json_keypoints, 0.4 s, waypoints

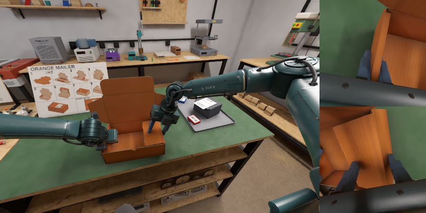R 478 -97 75, 3 35 -94, -6 -93 -35, 57. L 512 118 25, 50 -3 -87, -6 -100 0, 9. Base. Camera 113 -20 472, 79 -20 -58, -24 -97 0
{"right": {"points": [474.8, -139.7, 187.3, 480.3, -61.4, 88.7, 475.6, -133.6, 61.4]}, "left": {"points": [451.7, 121.1, 129.4, 510.7, 103.3, 25.4, 512.4, 132.4, 25.5]}, "base": [0.0, 0.0, 0.000]}

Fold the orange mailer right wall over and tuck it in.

{"right": {"points": [477.5, -126.2, 160.4, 486.0, -69.7, 49.8, 482.0, -134.3, 36.3]}, "left": {"points": [451.3, 120.0, 121.9, 511.3, 106.9, 18.3, 512.5, 126.8, 18.4]}, "base": [-0.1, -0.1, 0.000]}
